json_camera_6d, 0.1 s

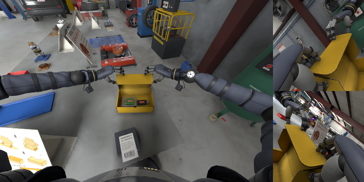R 85 -84 576, -55 28 79, -68 -70 -22, 54, tips 14 13 124, 22 81 125, 2 83 125, -12 76 122, -27 78 109. L -109 -79 573, 54 26 80, -66 72 21, 55, tips 14 -14 124, 20 -82 125, 4 -86 124, -13 -77 122, -27 -79 109. Base. Head 0 49. Camera 1411, 0 -66 -75
{"right": {"position": [0.085, -0.084, 0.576], "rotation": [-0.491, 0.657, -0.572, -0.679, -0.700, -0.222], "gripper": 0.054, "thumb": [0.014, 0.013, 0.124], "index": [0.022, 0.081, 0.125], "middle": [0.002, 0.083, 0.125], "ring": [-0.012, 0.076, 0.122], "little": [-0.027, 0.078, 0.109]}, "left": {"position": [-0.109, -0.079, 0.573], "rotation": [0.528, 0.641, -0.557, -0.659, 0.723, 0.207], "gripper": 0.055, "thumb": [0.014, -0.014, 0.124], "index": [0.020, -0.082, 0.125], "middle": [0.004, -0.086, 0.124], "ring": [-0.013, -0.077, 0.122], "little": [-0.027, -0.079, 0.109]}, "base": [0.000, 0.000, 0.000], "head": [-0.001, 0.856]}

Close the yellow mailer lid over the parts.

{"right": {"position": [0.083, -0.065, 0.579], "rotation": [-0.413, 0.683, -0.602, -0.689, -0.667, -0.283], "gripper": 0.039, "thumb": [0.015, 0.017, 0.124], "index": [0.021, 0.076, 0.125], "middle": [0.003, 0.081, 0.125], "ring": [-0.012, 0.076, 0.122], "little": [-0.027, 0.078, 0.109]}, "left": {"position": [-0.106, -0.060, 0.576], "rotation": [0.460, 0.662, -0.592, -0.672, 0.695, 0.255], "gripper": 0.041, "thumb": [0.015, -0.016, 0.124], "index": [0.021, -0.078, 0.126], "middle": [0.004, -0.085, 0.126], "ring": [-0.013, -0.078, 0.122], "little": [-0.027, -0.079, 0.109]}, "base": [0.000, 0.000, 0.000], "head": [0.001, 0.856]}
